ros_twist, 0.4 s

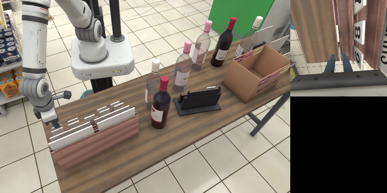R 496 -176 98, -1 0 -100, 96 28 -1, 20. Camera 1011 76 822, -62 15 -77, 21 98 2

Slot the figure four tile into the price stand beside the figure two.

twist: {linear: {x: 0.008, y: -0.004, z: -0.063}, angular: {x: 0.00, y: -0.02, z: -0.02}}
gripper: {position: 0.020}
